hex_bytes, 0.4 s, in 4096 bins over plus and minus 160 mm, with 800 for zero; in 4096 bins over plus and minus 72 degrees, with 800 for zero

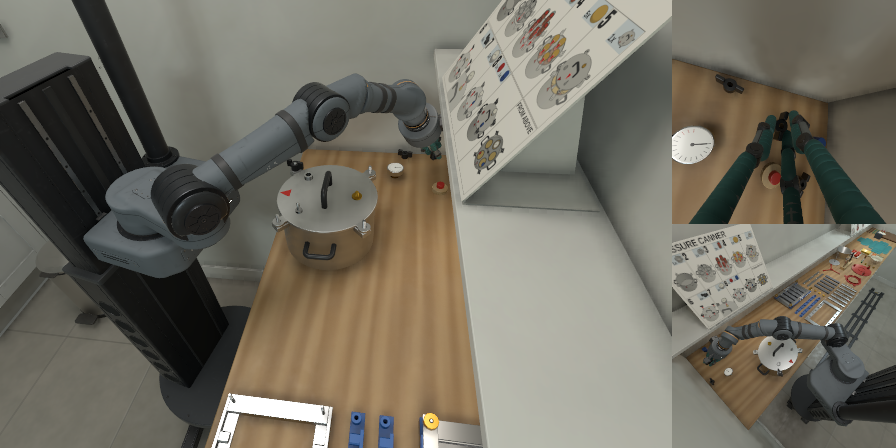R 265 638 914, 42 78 46, 52 -62 59, 25. Base. Camera 712, -3 72 70, 100 4 0

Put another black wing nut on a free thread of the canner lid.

78E5D732B81081A7E5D9B800800800
